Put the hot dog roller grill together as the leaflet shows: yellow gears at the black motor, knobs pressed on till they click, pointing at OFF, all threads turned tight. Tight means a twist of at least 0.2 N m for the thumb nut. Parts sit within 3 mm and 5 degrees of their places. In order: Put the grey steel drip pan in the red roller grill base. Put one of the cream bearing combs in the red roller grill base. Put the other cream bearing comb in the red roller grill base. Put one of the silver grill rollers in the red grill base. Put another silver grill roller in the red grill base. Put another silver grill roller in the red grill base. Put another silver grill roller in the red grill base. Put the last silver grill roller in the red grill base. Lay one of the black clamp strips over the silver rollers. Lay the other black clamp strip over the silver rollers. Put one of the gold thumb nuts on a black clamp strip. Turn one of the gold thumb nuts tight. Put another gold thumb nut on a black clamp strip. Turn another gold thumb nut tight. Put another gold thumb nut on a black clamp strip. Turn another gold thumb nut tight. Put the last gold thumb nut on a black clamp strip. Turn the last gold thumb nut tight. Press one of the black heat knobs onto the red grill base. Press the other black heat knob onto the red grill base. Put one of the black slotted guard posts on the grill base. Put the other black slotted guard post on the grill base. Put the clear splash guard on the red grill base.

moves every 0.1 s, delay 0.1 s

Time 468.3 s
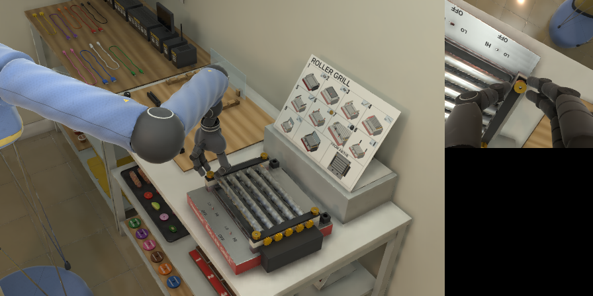C539 R489787570500600500410500543028t500474677i515524678m485525678e461670472

R499498501500453499500e500498500
R498498501500453499500
R498498502500453500500
R497499502500452500500e501497501
R498498502500452499500
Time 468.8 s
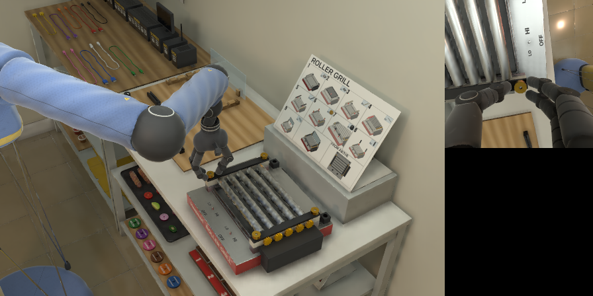C539 R489787571500600500410500456028t500474677i515524678m485525678e462669473

R498498501500453499500
R497498500500453500500
R497499501500453500500
R498498501500453500500e501498502
R498498501500452499500
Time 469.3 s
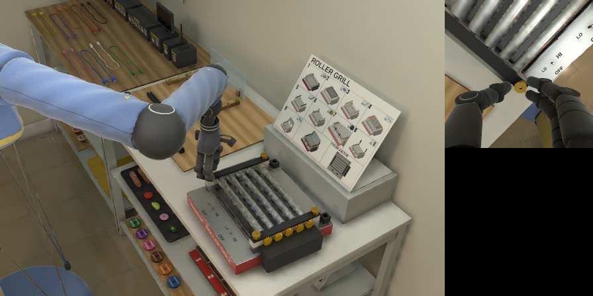C539 R488787572500600500478500402028t500474677i515524678m485525678e462668473

R497498500500452499500
R496499499500453500500e500496499
R497498499500453500500
R498498500500452499500
R497498500500452500500
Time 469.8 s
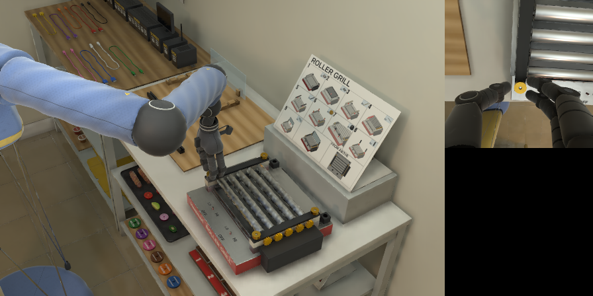C539 R488787571500600500563500422028t500474677i515524678m485525678e462666473

R497499500500460500500
R498499500500479500500
R499498500500494500500
R499498500
hold
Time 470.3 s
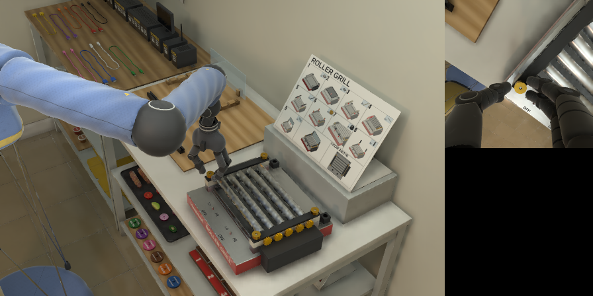C539 R488787571500600500591500459028t500474677i515524678m485525678e462666473

R498499500500500499500t500505500i500496500m500494500
R498499501499500498500
R498498501499501497500t500505500i500496500m500494500
R498498501499501498500t500505500i500496500m500495500
R498498500499502499500t500504500i500496500m500499499
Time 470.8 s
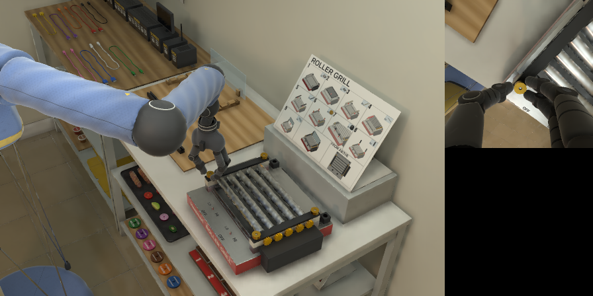C539 R487787571503600499591497458019t500479676i515521678m485520679e462666474

R499499500500505500500t500501500i500499500m500497499
R499499501500514500500t500505498i500497499m500494498e501499502
R499498501500530500500t500509496i500495498m500491497
R499498502500543500500t500507497i500496498m500494498
R499499501500547500500t500507497m500494498
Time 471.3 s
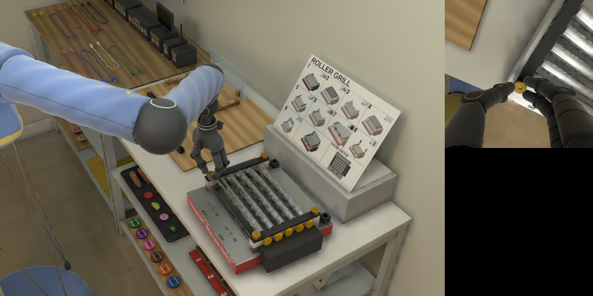C539 R488787571502600498572497431013t500481676i515517677m485518678e463667475

R500498501500547500500t500508497i500495498m500492497e502500503
R500498501500548500500t500510496i500494498m500491497
R500498501500548500500t500511495i500493497m500490496
R500498500500548500500t500512495m500489496
R500498500500548500500i500491497m500488496
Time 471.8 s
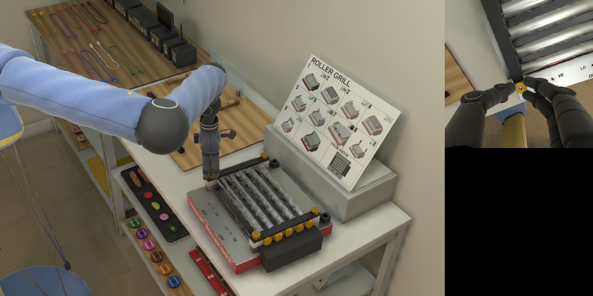C539 R488787572500600497491497400012t500482675i515517677m485518678e463668476

R500498500500548500500t500513495m500488496e499500498
R499498499500549500500i500491497m500487496
R499498499500549500500
R499498499500549500500m500488496
R499498499500548500500
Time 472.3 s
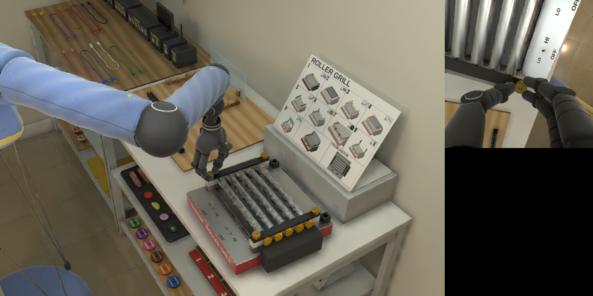C539 R489787571498600498415497447012t500482676i515517677m485517678e463669474

R499498499500548500500t500512496i500492498m500489496e497502495
R498498499500548500500t500511496i500493498m500490496
R498498499500548500500
R498498499500548500500t500510496i500494498m500491497e497503495
R498498499500547500500t500509496
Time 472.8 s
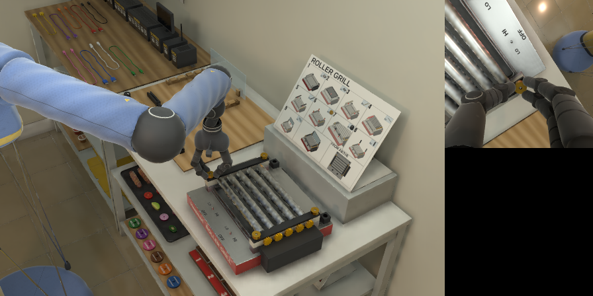C539 R489787570497600501406497534012t500482676i515517677m485517678e461670472

R498498500501547500500i500495498m500492497
R497499500501548500500t500508497e497502495
R497498500500548500500
R498498500500548500500t500509496
R498499500500547500500
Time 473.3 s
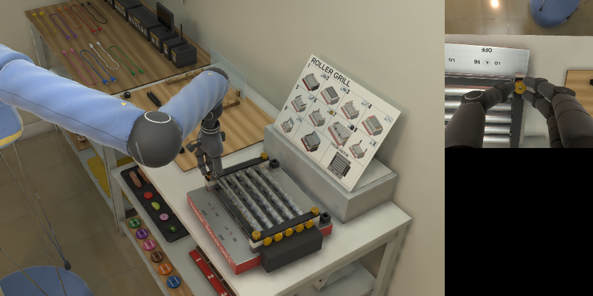C539 R488787570499600503468497595013t500482676i515517677m485517678e460671469

R497498501500547500500e499500498
R497498501500546500500
R498498501501546500500t500511496i500494498m500491497
R498498501501546500500t500512496i500493498m500490497
R497498501500546500500
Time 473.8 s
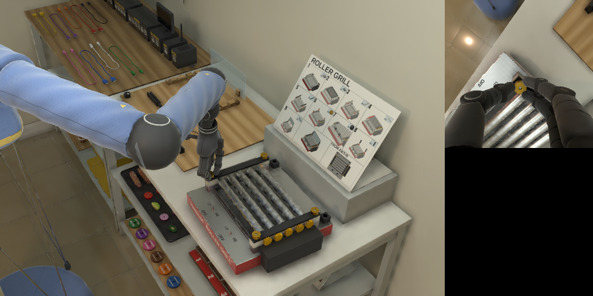C539 R488787570502600503553497585012t500482676i515517677m485517678e459673469

R498498502500546501500e502502504
R498499502500546501500t500511496i500494498m500491497
R498499502500545500500t500510496i500495498m500492497
R498499502500544500500t500509496i500496498m500493497e502502504
R498499501500530500500i500497499
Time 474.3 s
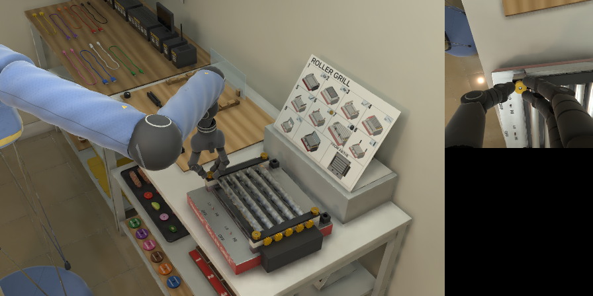C539 R487787571503600500599497515012t500482676i515516677m485517678e460673471

R498498501500512500500t500508497
Rm500493498
Rt500507498m500494498
Rt500506498i500497499m500495498
R499498500500500501500t500502499i500499499m500498499
R499497500500500502500t500499500i500501500m500501500
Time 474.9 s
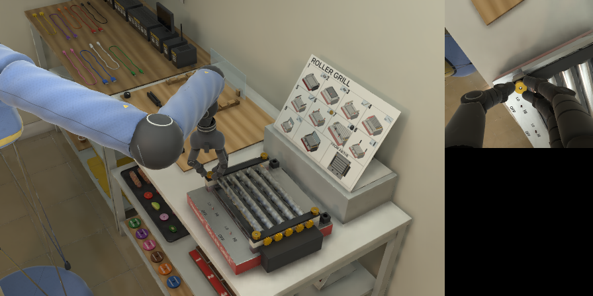C539 R487787571503600500600497497013t500482676i515517677m485518678e460673471

R499497500500495502500t500498500i500502500m500502500
R499497500500489501500t500497500i500503500m500503500
R499497500500476500500t500496500i500504500m500504500
R499498499500462500500t500495500i500505500m500506500
R498499499500454500500e500498500
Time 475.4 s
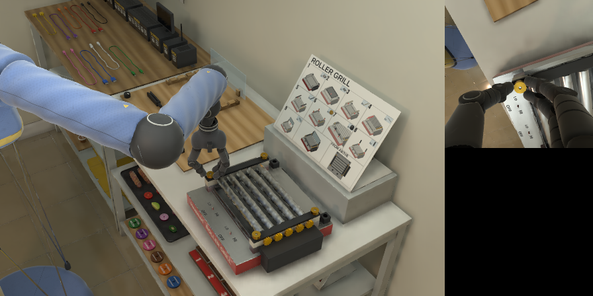C539 R487787571500600500597500523021t500477676i515521677m485521678e460673471

R499499499500452500500i500503501m500503500
R500498500500452499500t500499500
R499499499500453499500e500498500
R499499499500453500500
R500498500500452500500
